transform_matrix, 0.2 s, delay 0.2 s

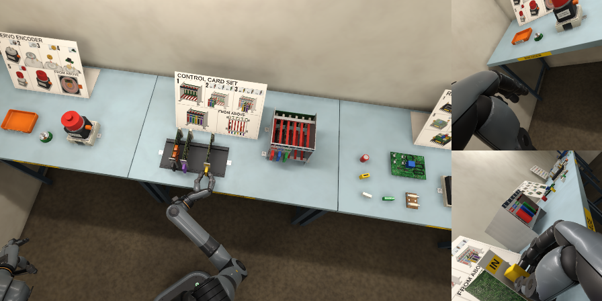R 501 -458 74, 73 -68 0, -68 -73 -1, 7, tips 17 33 123, 24 57 124, 6 56 125, -13 56 121. L 546 262 232, 0 0 -100, -100 0 0, 96, tips 17 13 122, 29 -106 123, 6 -107 125, -18 -107 121. Base. Camera 104 -305 1368, 32 -21 -93, -55 -83 0
right matrix: -0.008 -0.681 0.732 0.501 -0.009 -0.732 -0.681 -0.458 1.000 -0.012 -0.001 0.074; gripper: 0.007; thumb: 0.017 0.033 0.123; index: 0.024 0.057 0.124; middle: 0.006 0.056 0.125; ring: -0.013 0.056 0.121
left matrix: 0.000 -1.000 -0.001 0.546 -1.000 0.000 0.000 0.262 0.000 0.001 -1.000 0.232; gripper: 0.096; thumb: 0.017 0.013 0.122; index: 0.029 -0.106 0.123; middle: 0.006 -0.107 0.125; ring: -0.018 -0.107 0.121
base: 0.000 0.000 0.000

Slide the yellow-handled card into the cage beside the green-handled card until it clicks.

right matrix: -0.008 -0.688 0.725 0.493 0.051 -0.725 -0.687 -0.460 0.999 0.031 0.041 0.092; gripper: 0.000; thumb: 0.025 0.081 0.092; index: 0.022 0.029 0.109; middle: 0.006 0.038 0.115; ring: -0.012 0.049 0.118
